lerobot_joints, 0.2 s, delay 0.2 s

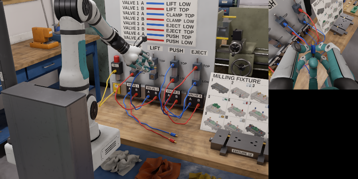R joints -15 0 122 124 -49 68, 575 -26 323, 50 -51 -70, -77 11 -63, 21, tips 0 -24 147, 23 -8 146, 7 9 145, 12 -17 93, -10 -3 145. Torso joints 716. Base. Camera -719 -664 799, 81 45 -38, 47 -88 -3
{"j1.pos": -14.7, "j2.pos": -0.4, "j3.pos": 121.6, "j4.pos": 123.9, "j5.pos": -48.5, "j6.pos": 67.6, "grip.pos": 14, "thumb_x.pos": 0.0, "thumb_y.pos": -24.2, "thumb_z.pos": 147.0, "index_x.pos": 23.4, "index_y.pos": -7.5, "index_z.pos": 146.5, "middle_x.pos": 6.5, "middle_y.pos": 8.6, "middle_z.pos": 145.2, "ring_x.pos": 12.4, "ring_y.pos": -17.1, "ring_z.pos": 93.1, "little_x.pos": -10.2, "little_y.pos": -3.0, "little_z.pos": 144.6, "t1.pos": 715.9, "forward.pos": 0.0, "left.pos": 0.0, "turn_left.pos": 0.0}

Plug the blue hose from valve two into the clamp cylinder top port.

{"j1.pos": -19.3, "j2.pos": 1.8, "j3.pos": 114.2, "j4.pos": 128.7, "j5.pos": -45.3, "j6.pos": 49.9, "grip.pos": 4, "thumb_x.pos": 0.0, "thumb_y.pos": -24.5, "thumb_z.pos": 146.6, "index_x.pos": 23.4, "index_y.pos": -7.5, "index_z.pos": 146.5, "middle_x.pos": -2.9, "middle_y.pos": 1.4, "middle_z.pos": 138.2, "ring_x.pos": 12.0, "ring_y.pos": -16.7, "ring_z.pos": 94.0, "little_x.pos": -0.5, "little_y.pos": 3.0, "little_z.pos": 137.8, "t1.pos": 715.9, "forward.pos": -0.1, "left.pos": 0.0, "turn_left.pos": 0.0}
